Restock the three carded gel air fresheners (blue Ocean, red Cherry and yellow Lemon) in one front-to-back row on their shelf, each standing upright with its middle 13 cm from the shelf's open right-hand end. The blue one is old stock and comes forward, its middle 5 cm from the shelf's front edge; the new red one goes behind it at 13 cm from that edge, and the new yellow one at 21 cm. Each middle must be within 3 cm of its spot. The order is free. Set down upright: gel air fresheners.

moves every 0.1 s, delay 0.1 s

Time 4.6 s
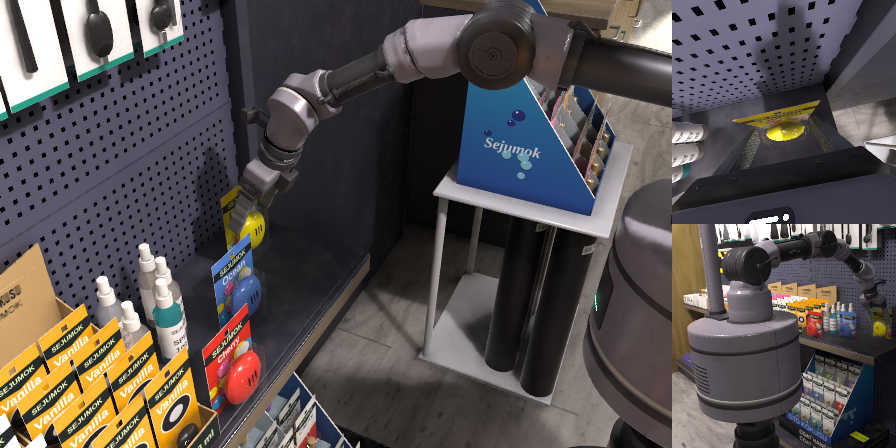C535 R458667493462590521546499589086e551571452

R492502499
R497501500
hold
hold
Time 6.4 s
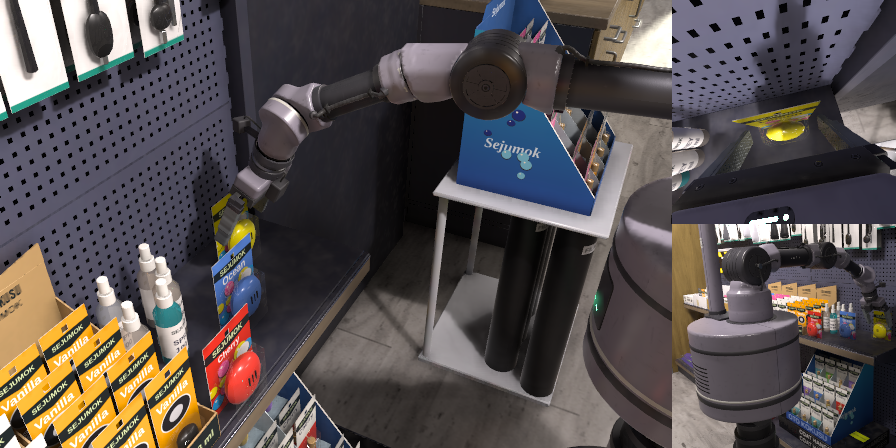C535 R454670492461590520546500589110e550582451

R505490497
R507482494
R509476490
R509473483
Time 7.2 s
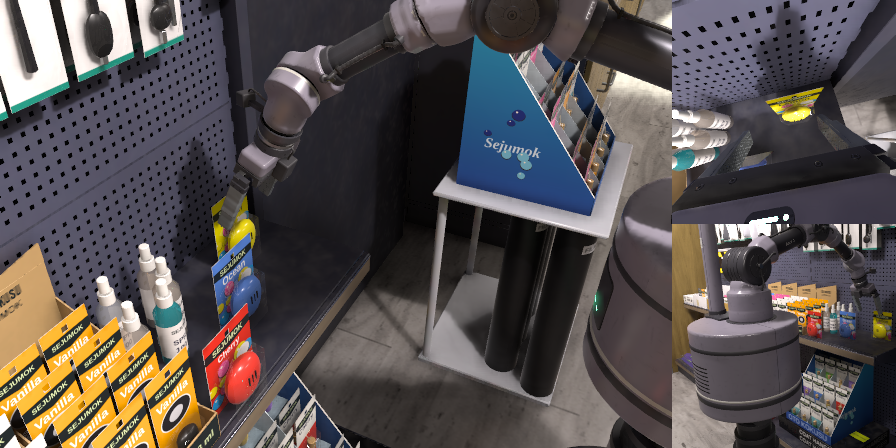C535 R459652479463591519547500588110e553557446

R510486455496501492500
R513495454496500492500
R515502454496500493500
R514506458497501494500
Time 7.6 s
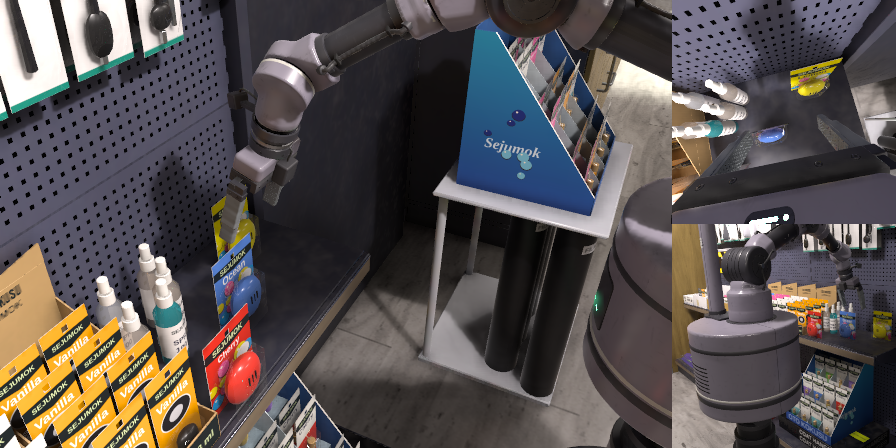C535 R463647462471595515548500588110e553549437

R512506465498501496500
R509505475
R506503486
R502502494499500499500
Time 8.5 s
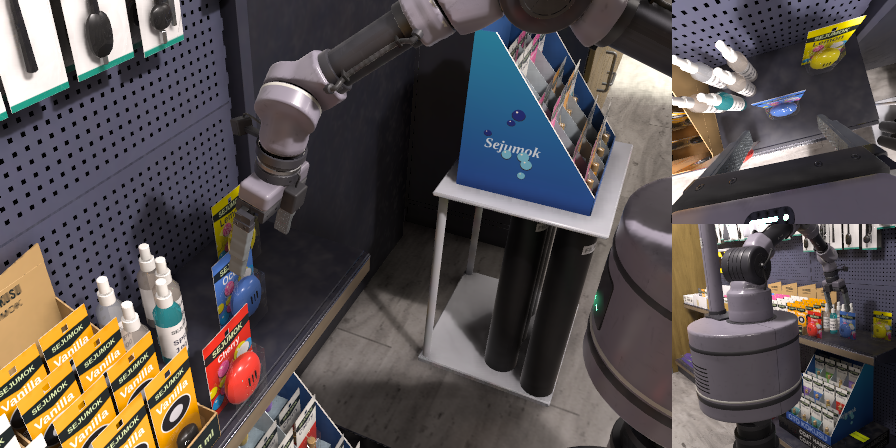C535 R469650445477597513548500588110e554546429

R491521505500499500500
R488530507
R486534509500498500500
R487532508
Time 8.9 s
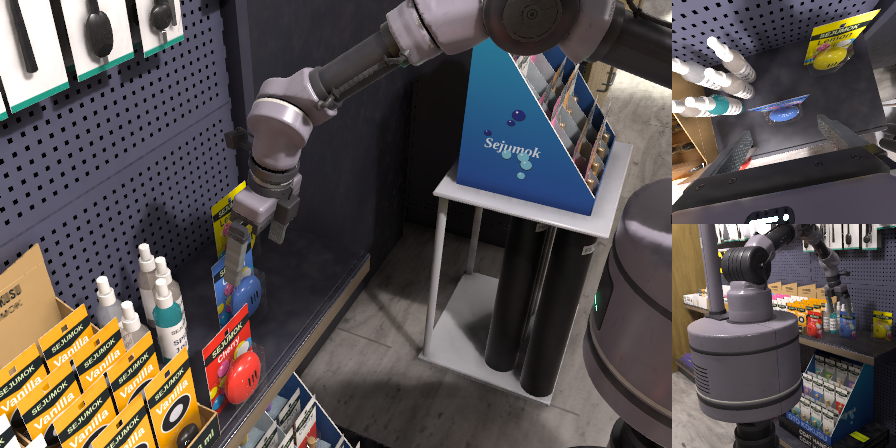C535 R466658447478597512548500588110e550554430

R488528506500499501500
R492520504
R495512503
R497505502
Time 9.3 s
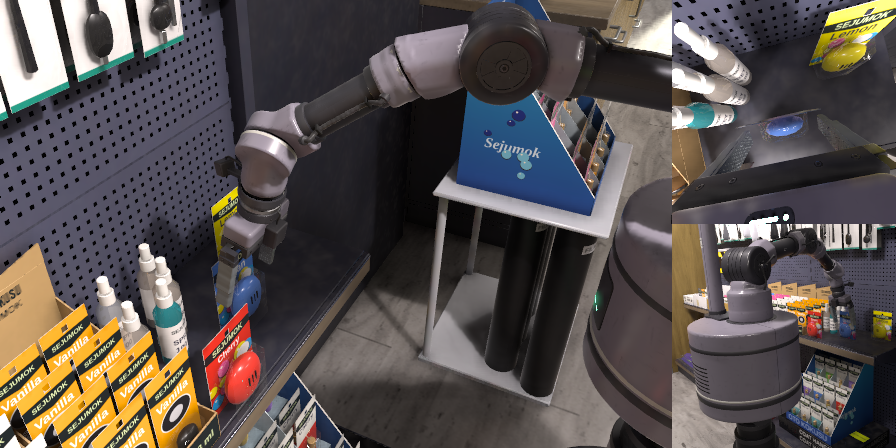C535 R461670450478597512546500589110e547568432

hold
hold
hold
R500500500500500500471
hold
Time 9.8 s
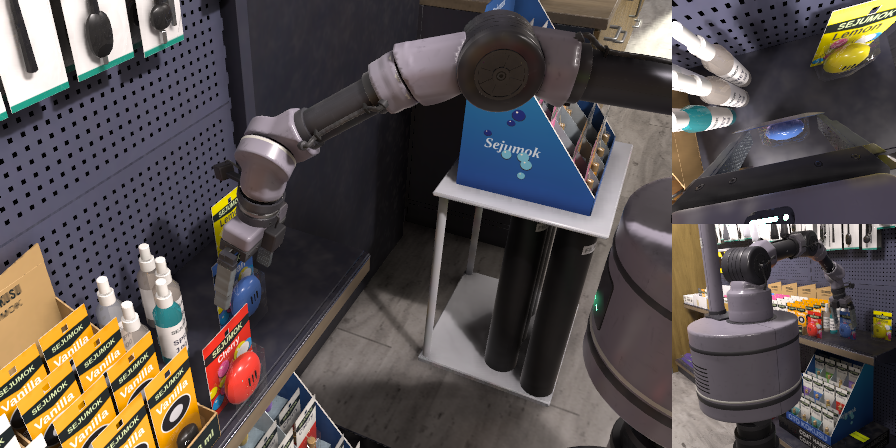C535 R460671451477597512546500589110e546570433

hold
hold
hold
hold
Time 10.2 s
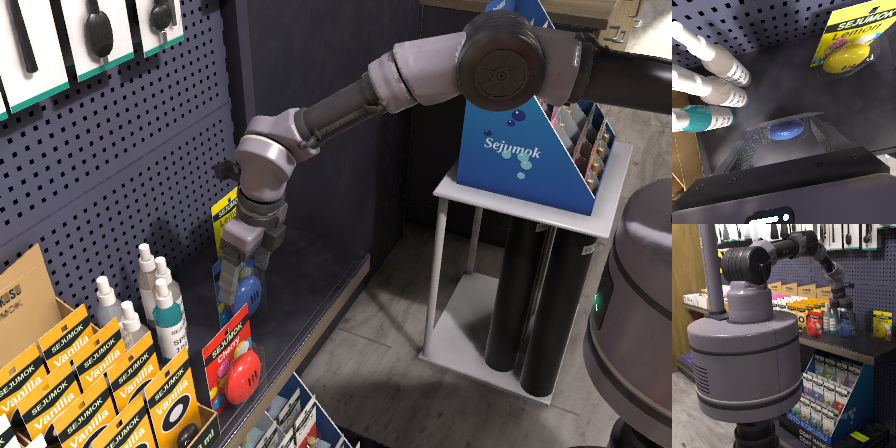C535 R460671451477597512546500589086e546570433

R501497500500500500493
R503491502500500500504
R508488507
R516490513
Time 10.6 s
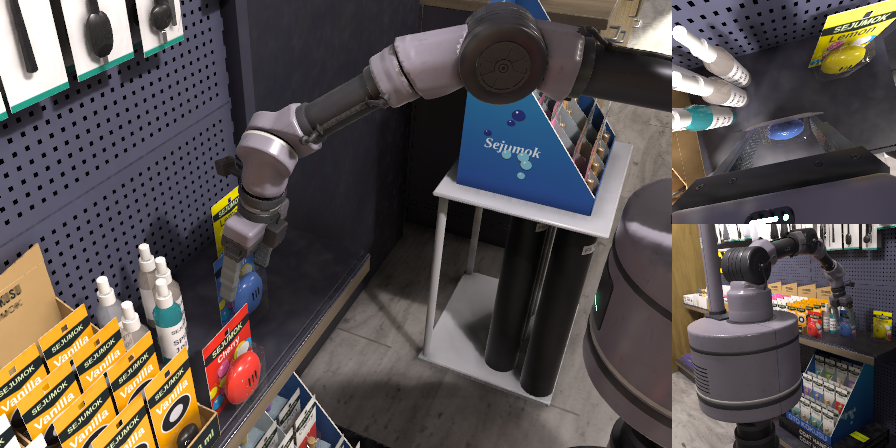C535 R461669451477597512546500589087e547568433

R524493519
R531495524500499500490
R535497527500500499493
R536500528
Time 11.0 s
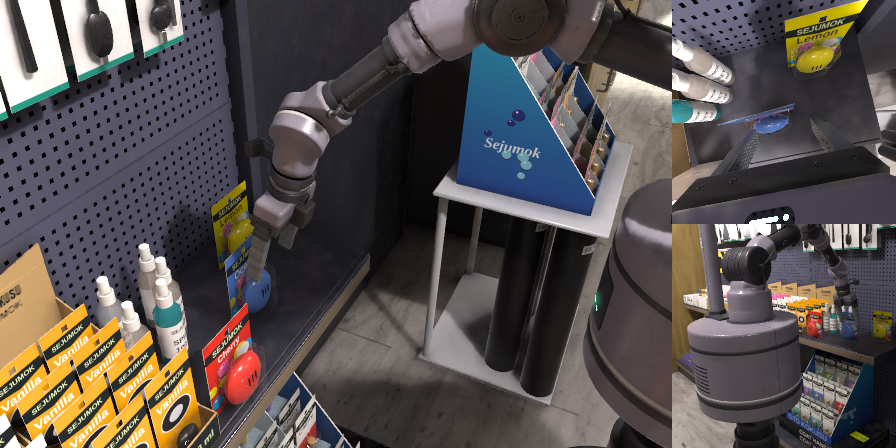C535 R472666460476596512545501589088e551555437

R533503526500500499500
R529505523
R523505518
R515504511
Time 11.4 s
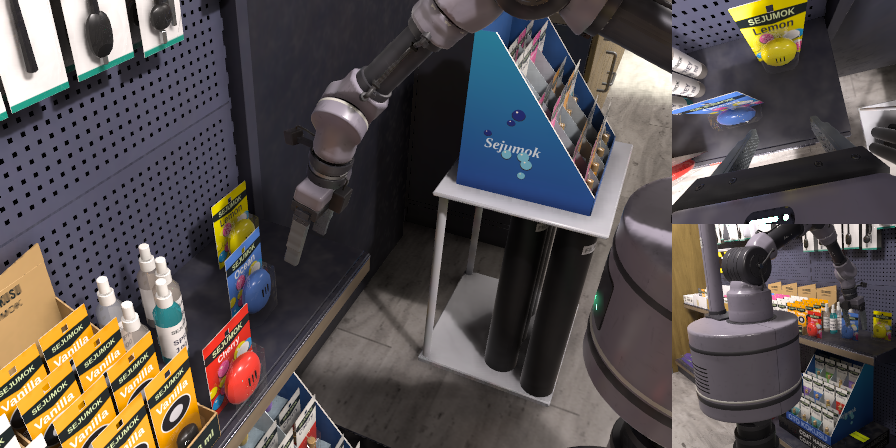C535 R486667471476596511545501589083e557547445

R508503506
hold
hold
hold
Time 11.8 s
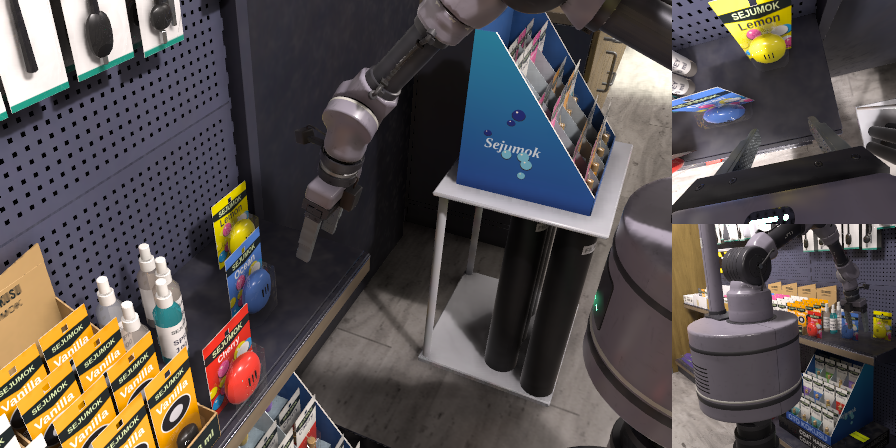C535 R489668474477597511546500589081e558546447

R500500500500500500529
hold
hold
hold
hold
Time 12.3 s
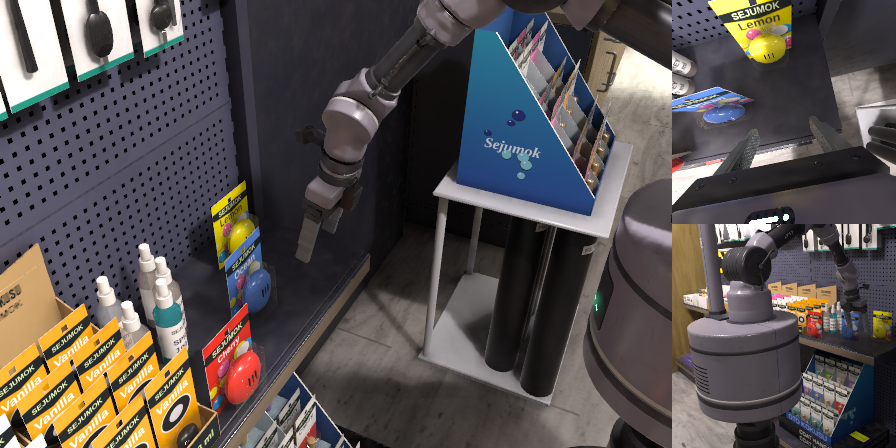C535 R489668474477597511546500589095e558546447

hold
R498497497
R493492490
R487486482
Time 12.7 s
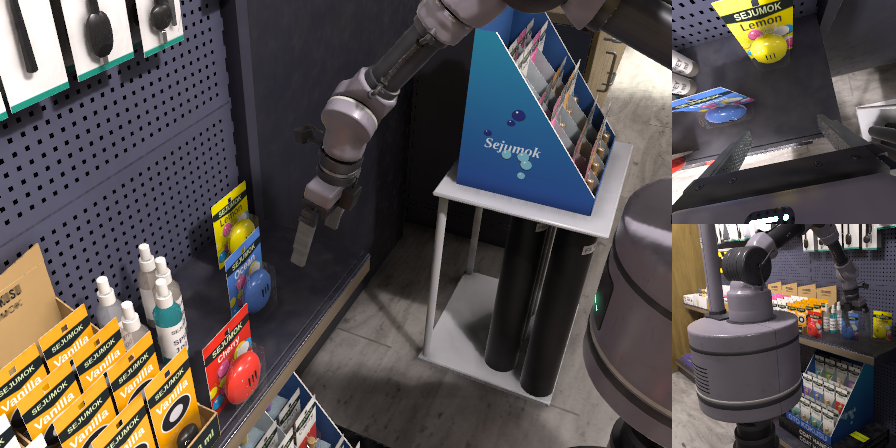C535 R489667473477597511546500589110e558545446

R482481474
R479477469500499500500
R477474467
R479476469500499500500
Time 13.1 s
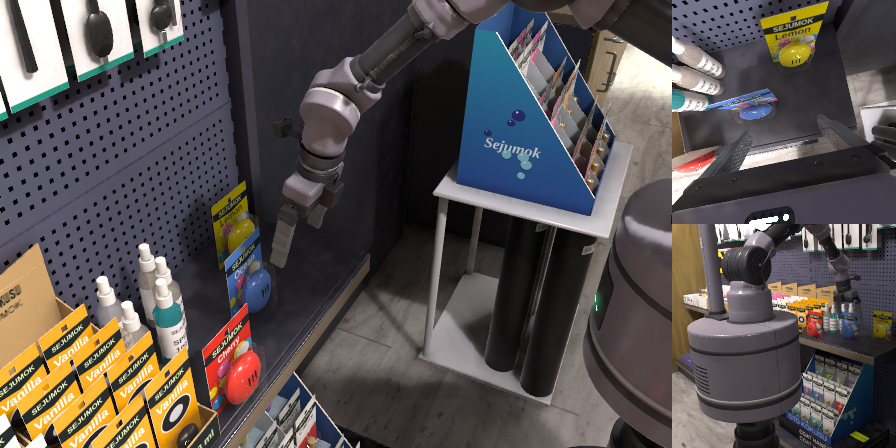C535 R482660463477597512545500589110e557543439

R483481474
R488487482
R493493490
R496497495
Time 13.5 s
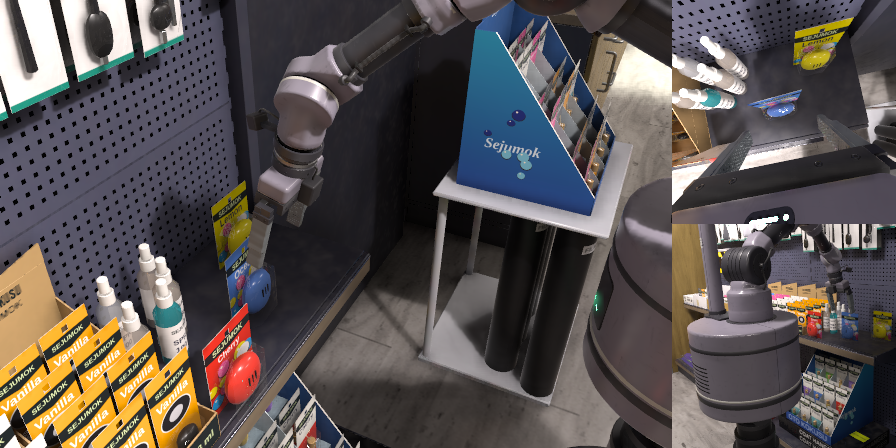C535 R474650451477597512545500590110e556542433

hold
hold
hold
R496510502500499500500
R492521505
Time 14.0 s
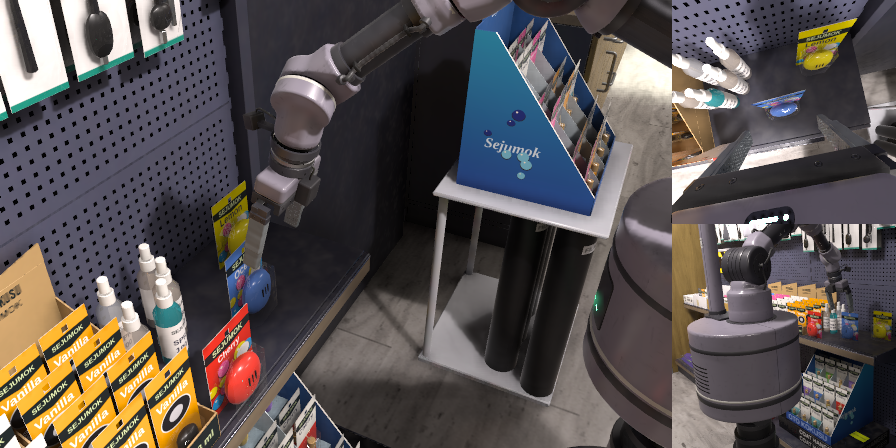C535 R473650450477597512544500590110e556542432

R487530507500499500500
R485534507500498500500
R486533506
R488528505500499501500
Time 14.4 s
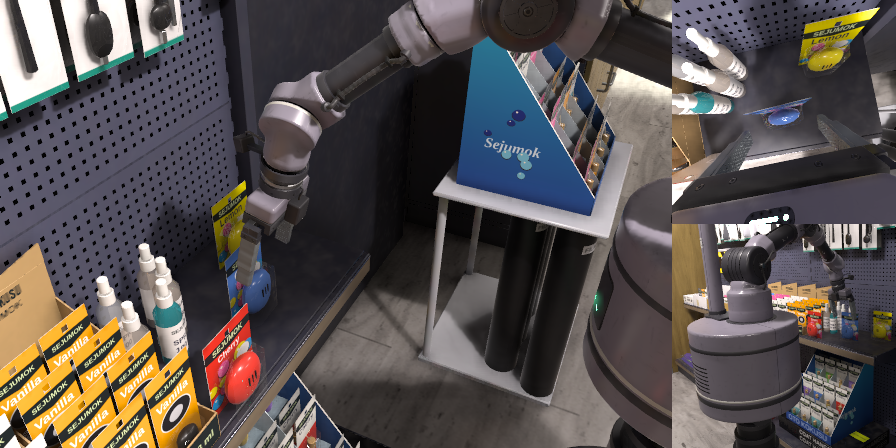C535 R468662453478597511543500590110e551555434

R492519504
R495512503500499501500
R497505501
R499502500
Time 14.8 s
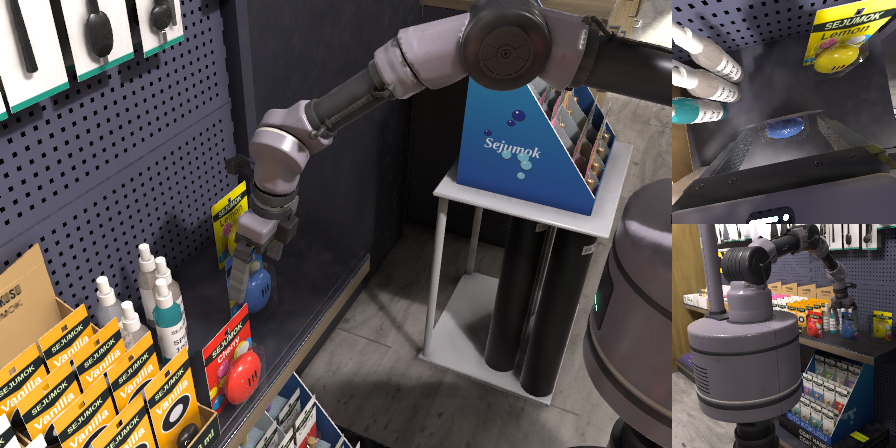C535 R464671454477597510541500591110e548565435

hold
hold
R500500500500500501471
hold
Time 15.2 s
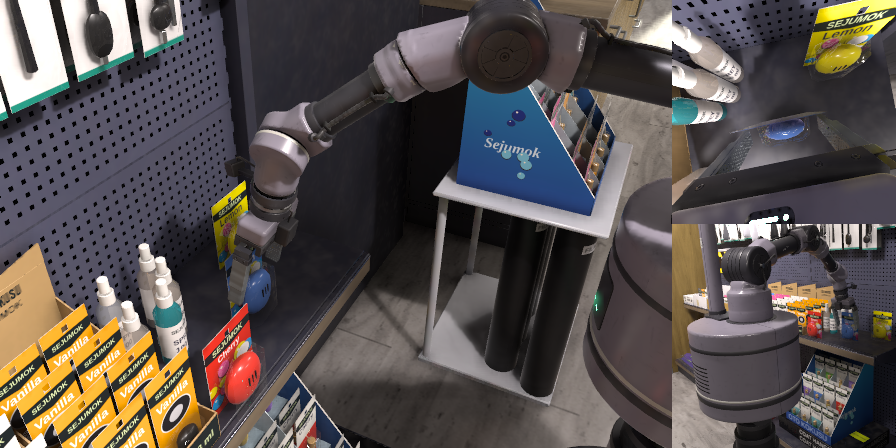C535 R464672454477597510541500591110e548565435

hold
hold
R500500500
hold
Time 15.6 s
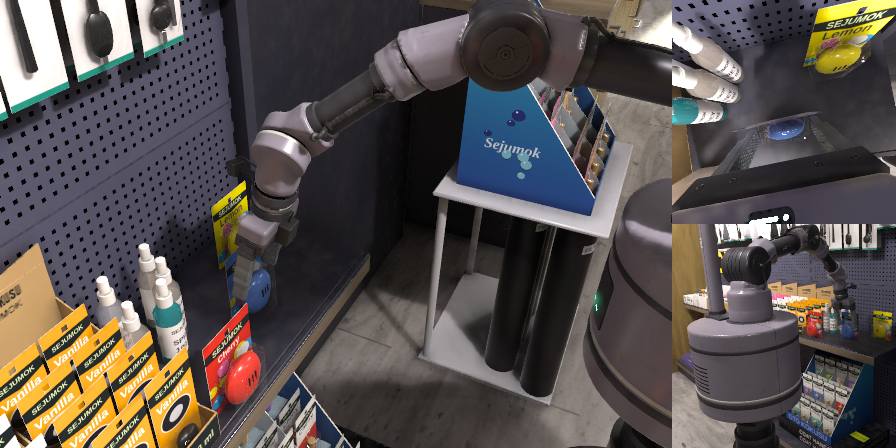C535 R464672454476597510541500591087e548565435

R501496501500500499493
R504490503500500499504
R510488508
R518489514500501500500
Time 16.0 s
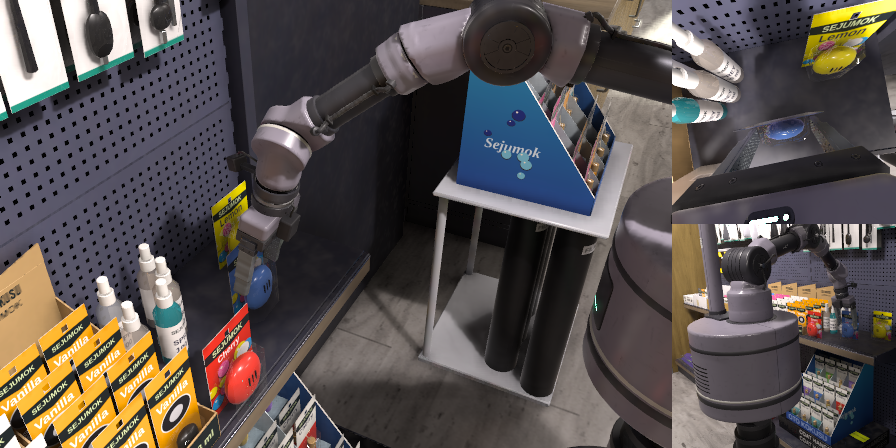C535 R465670455477597510541500591086e548563436

R528493521500502500500
R537497527500502500500
R539500529500503499500
R534504526
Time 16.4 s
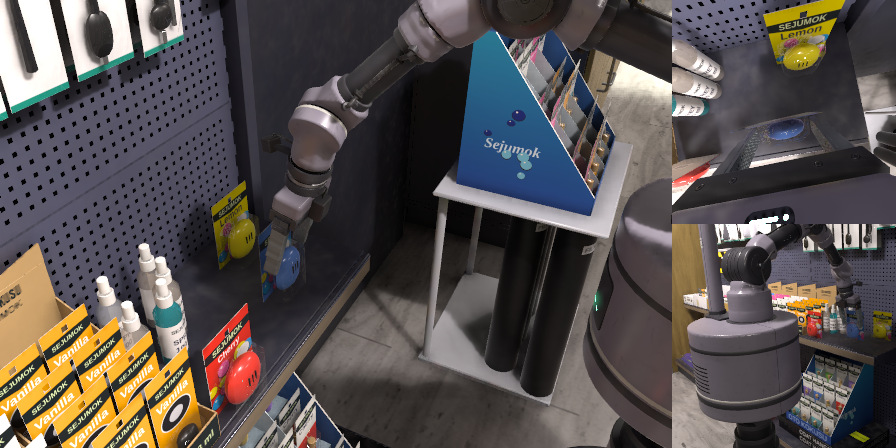C535 R479667466476596511543501590086e553551441

R526506520
R517504513500501499500
R510502507
hold
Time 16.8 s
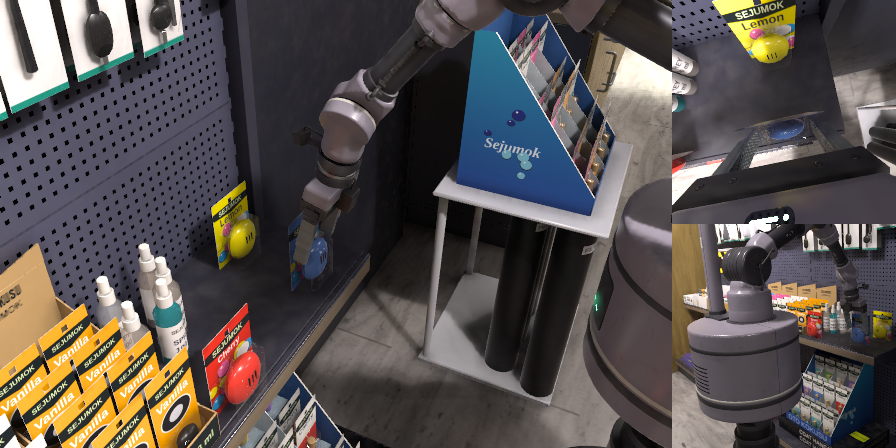C535 R489669473477597511545500589086e557546446

hold
hold
R500505500
R500509500501500500500
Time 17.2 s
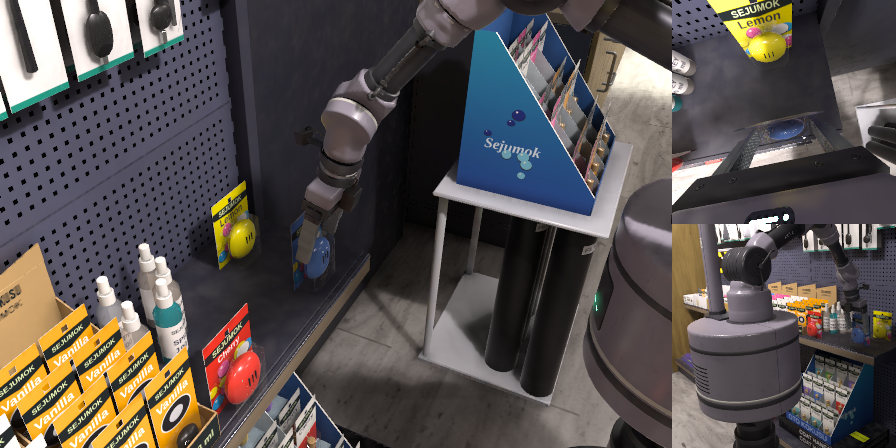C535 R489669474477597511545500589086e558546447

R500508500
R500504499
hold
hold
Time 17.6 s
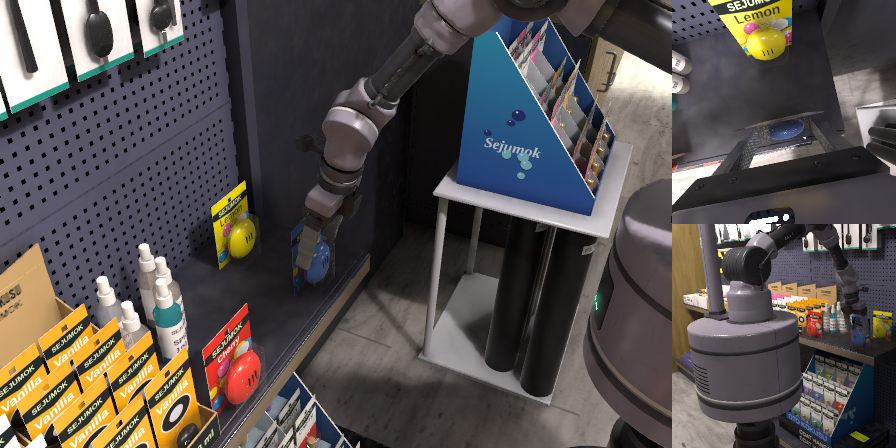C535 R489672473477597512546500589086e557548447

R500502500500500499520
hold
R500502500
hold
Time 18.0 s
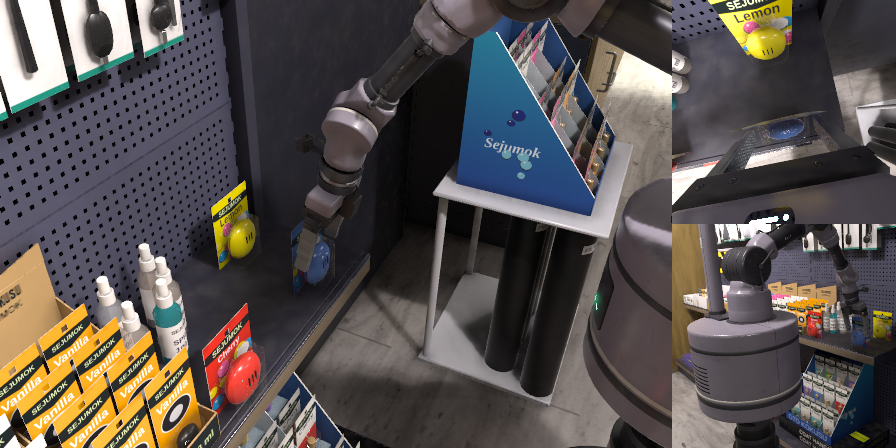C535 R489672473477597512546499589105e557548447

R501499499
R507498497
R513496494
R517494489
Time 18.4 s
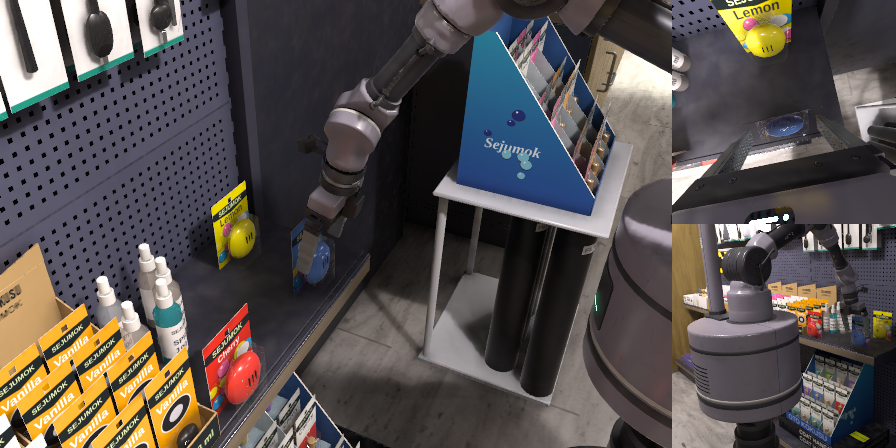C535 R491672473478597512545499589106e557547446

R518493484
R513492478
R506491471
R497489463
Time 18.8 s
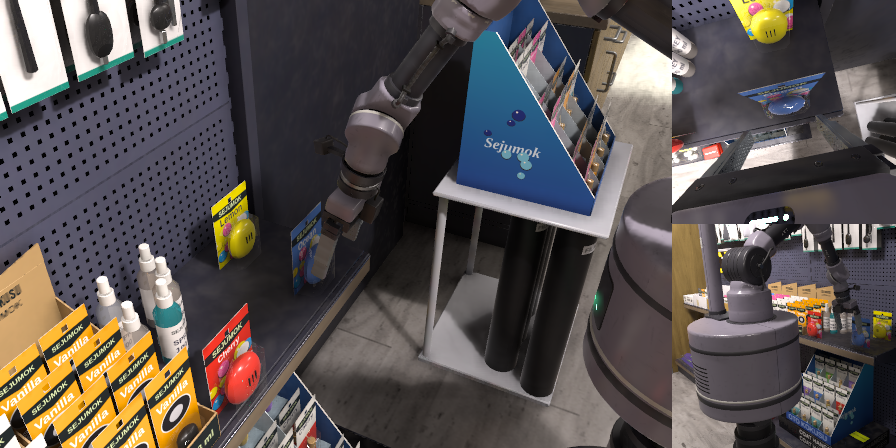C535 R497669466477597512545499589106e560540443

R489488457
R484488454
R481487453499500500500
R479487453
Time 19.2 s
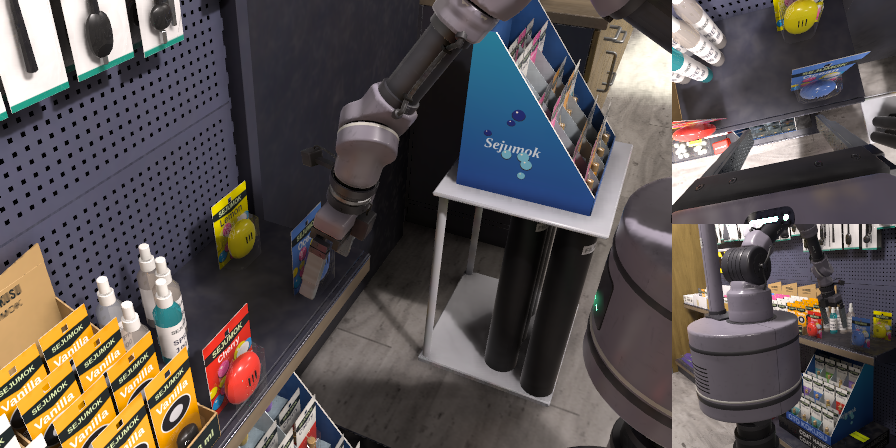C535 R493663445478597513546499589106e560536431

R479488453
R479488453499500500500
R478487453
R478487454499500500500
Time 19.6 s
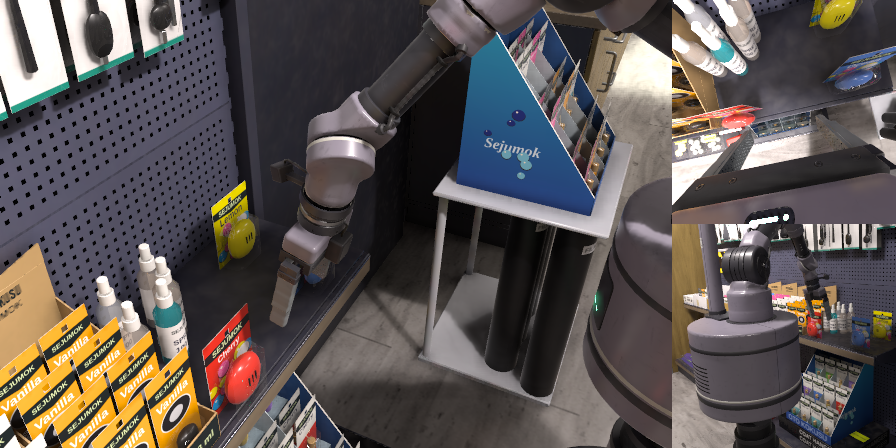C535 R483657424478597513546499589106e558537419

R479488455
R482489462
R486491470
R491495481
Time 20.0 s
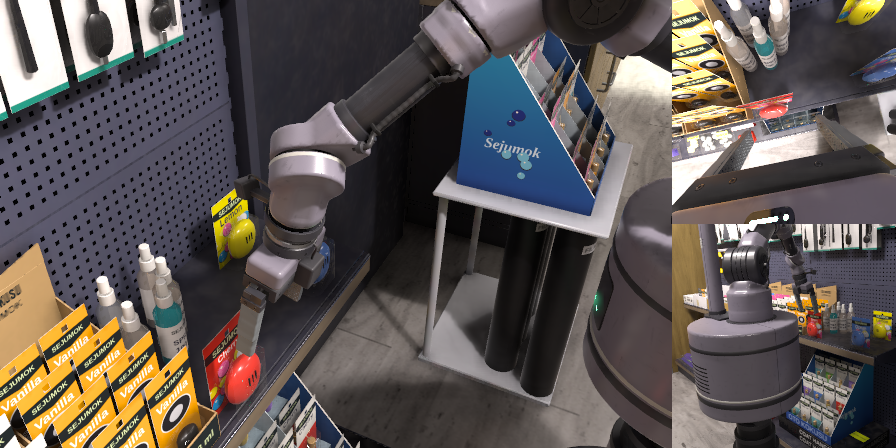C535 R475652406478597512546499589106e556542409

R494498491
R497499496
hold
hold
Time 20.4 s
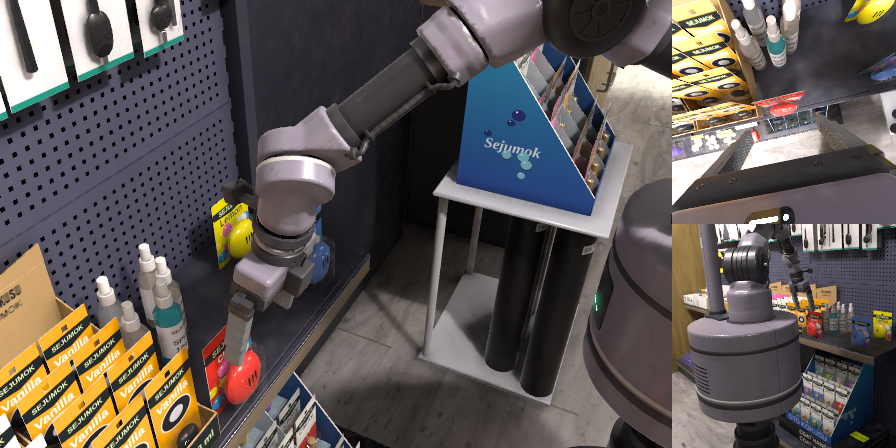C535 R473651402478597512546500589106e555544407

hold
R497509504
R492520506
R488529508
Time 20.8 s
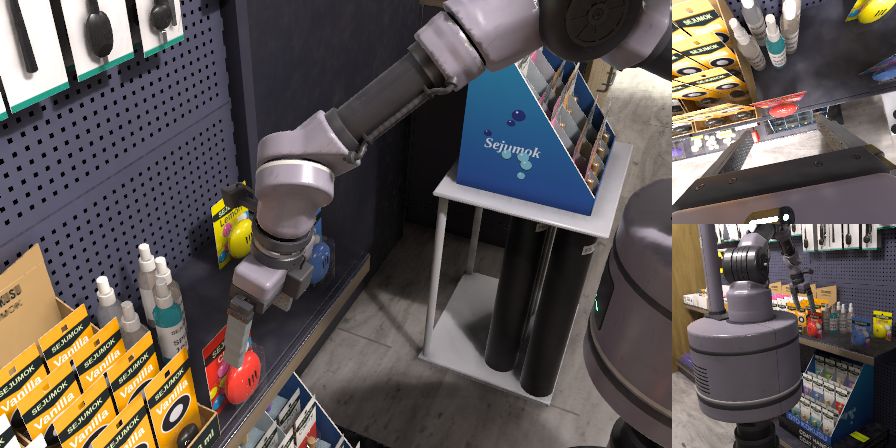C535 R472653403478597512546500589106e555545407

R487533509
R487532509500500501500
R488527507
R492519504
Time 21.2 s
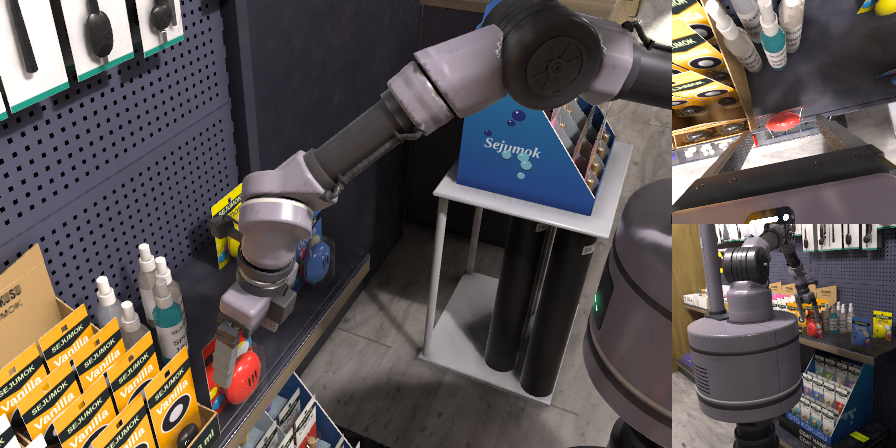C535 R466667407478597512546499589106e549558408

R496511502
R498505501
hold
R500501500500500501500
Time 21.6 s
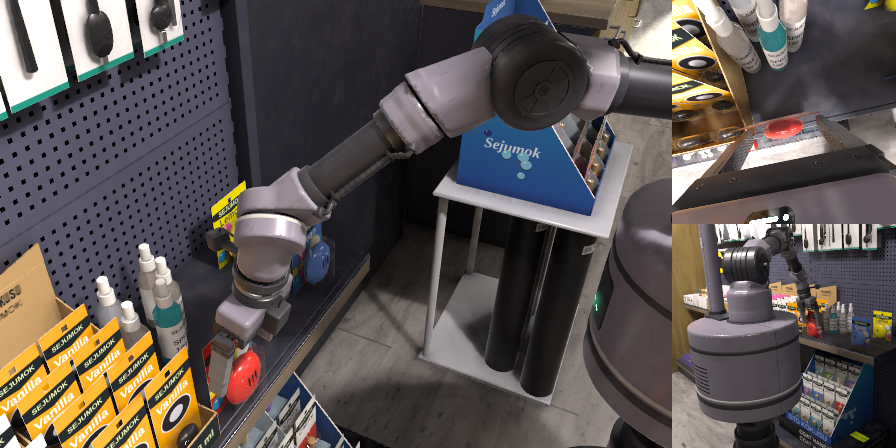C535 R464671407478597512546500589106e547564409

hold
hold
R500500500500500500475
hold
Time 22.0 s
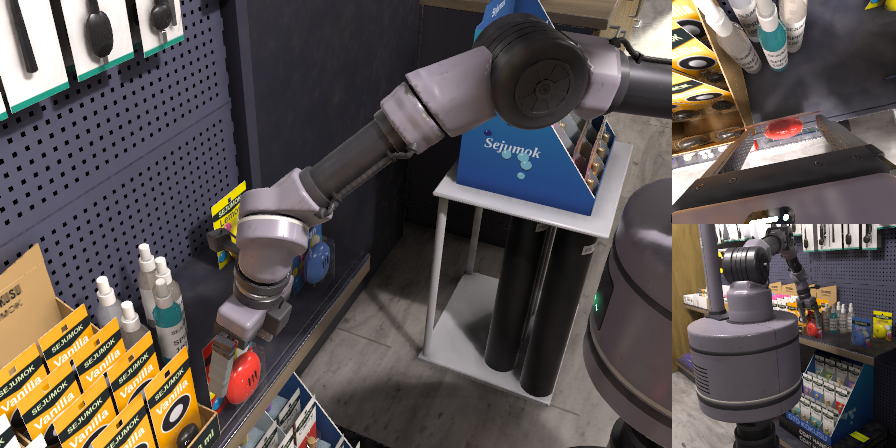C535 R465672407477597512546500589106e548564409

hold
hold
hold
hold
R500499501500500500493
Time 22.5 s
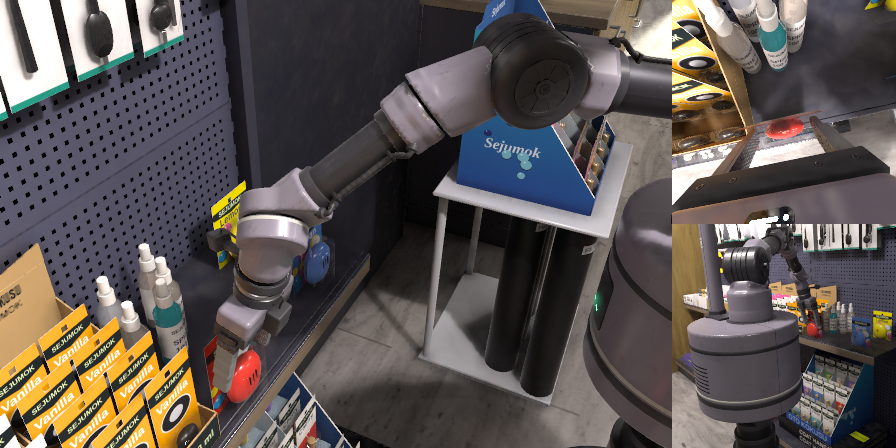C535 R465672407477597512546500589086e548564409

R499493503500500500504
R499487508
R498488518
R497492528
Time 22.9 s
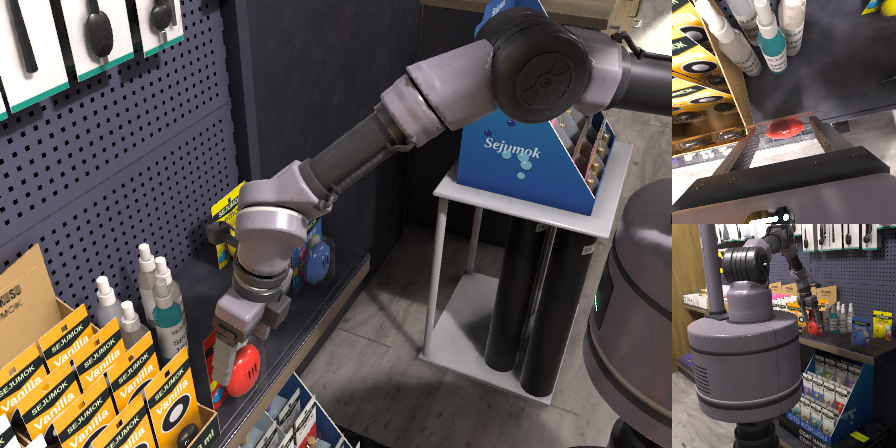C535 R464669409477597512546500589086e548562410

R495493539
R495493548
R495495552
R495497552
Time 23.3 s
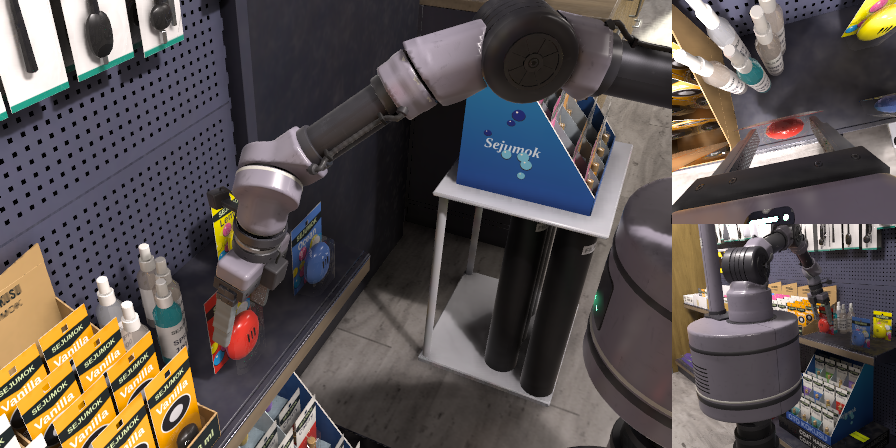C535 R462665426477597511546501589086e548560419

R496498552
R499498552
R504500552
R509501551
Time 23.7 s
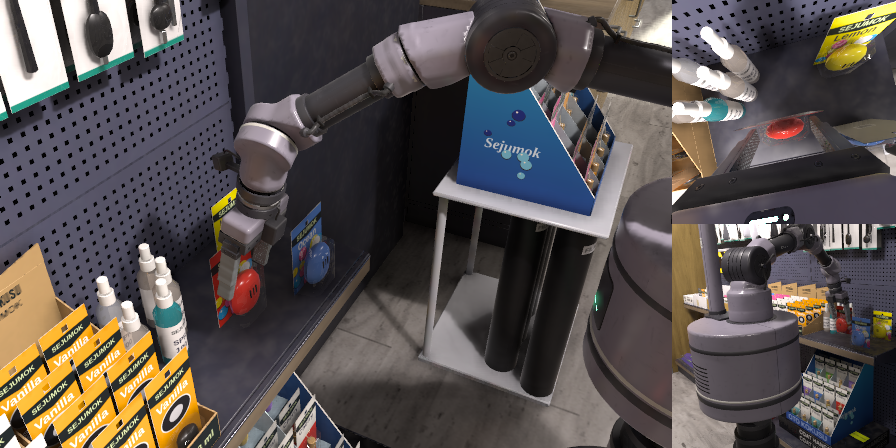C535 R461664449477597511546501589086e548563432

R514503549
R518505547
R517506542
R515506535
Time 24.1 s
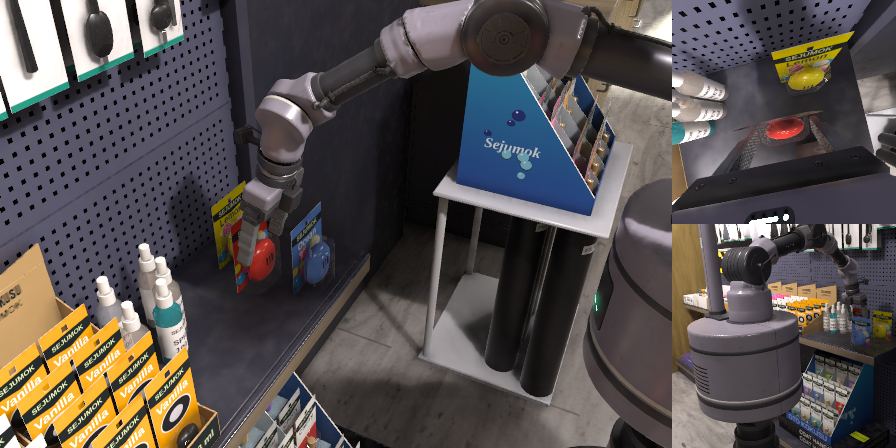C535 R467666471477597511546501589086e550563444

R511505524
R507503514
R503502506
hold
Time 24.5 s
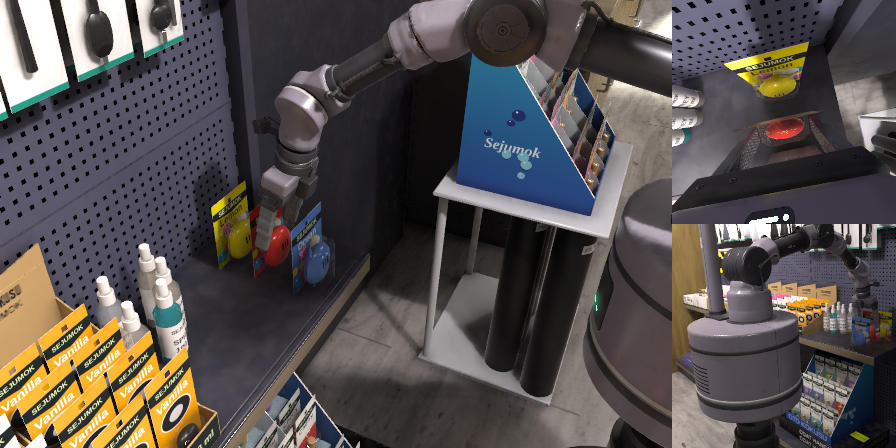C535 R472668482477597512546500589086e552563450

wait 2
R500499500
R500500500
R500504500
R500508500
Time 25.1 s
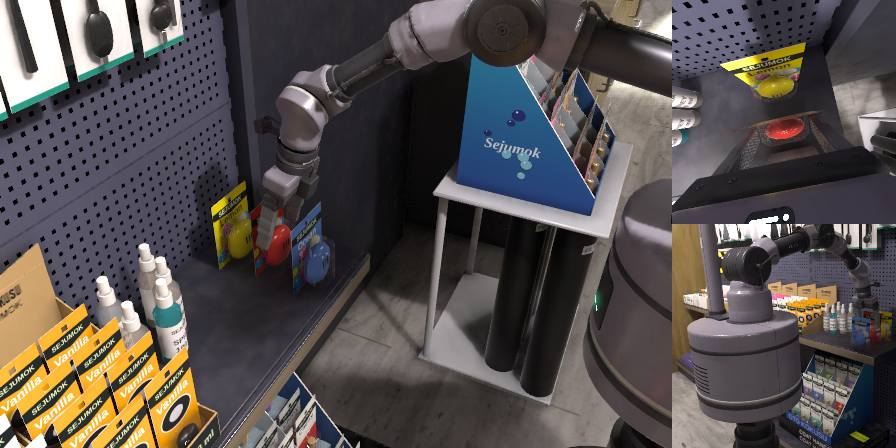C535 R472669483477597512546500589086e552563450

R499507500
R499505500
hold
hold
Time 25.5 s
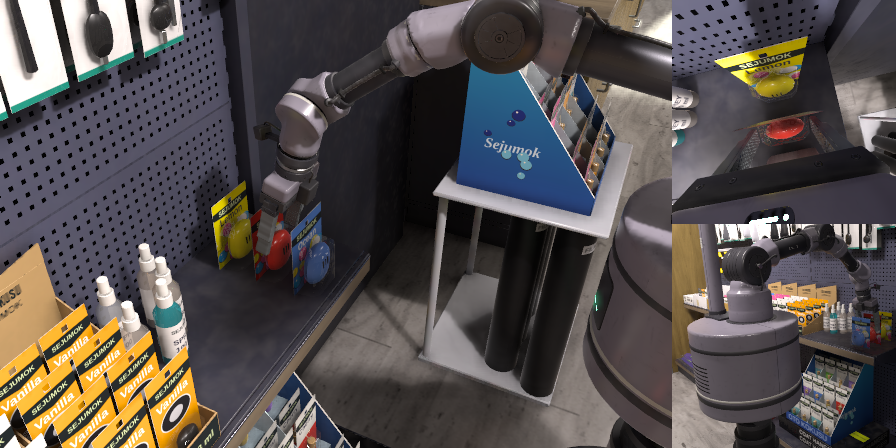C535 R472672483477597512546500589086e552566450

R500500500500500500524
hold
hold
hold
hold
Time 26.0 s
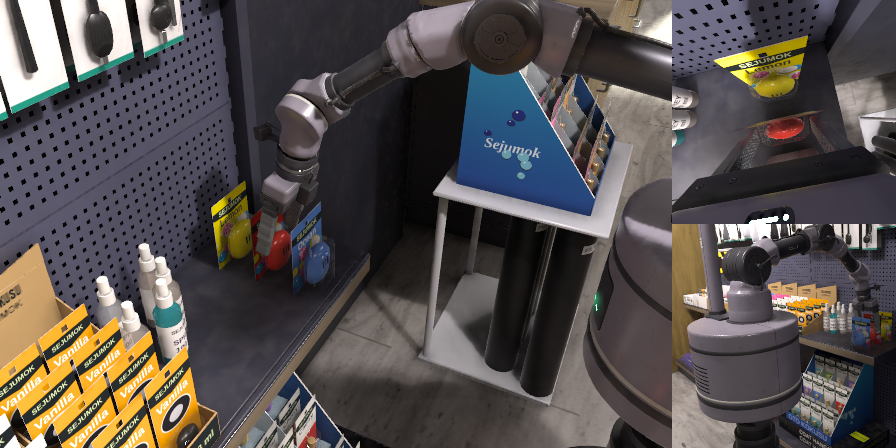C535 R471672483477597512546500589096e552566450

hold
R501498499
R504490498
R507479496
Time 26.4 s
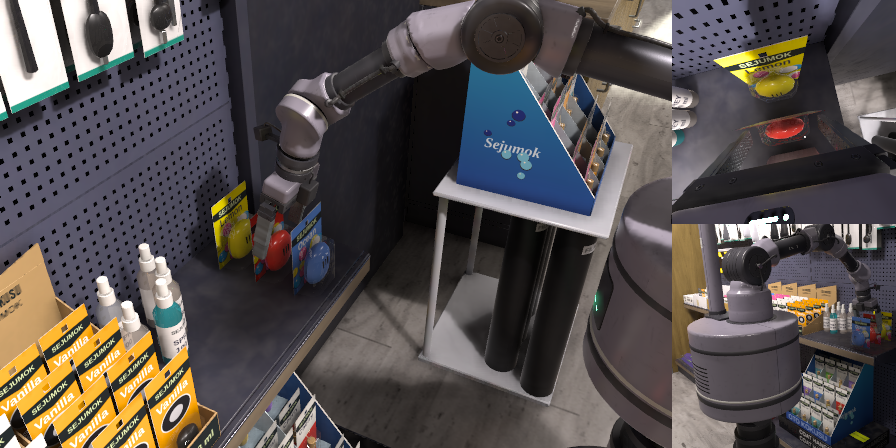C535 R472671483477597512546500589110e552565450

R510467495
R513459493
R516458492
R517462491
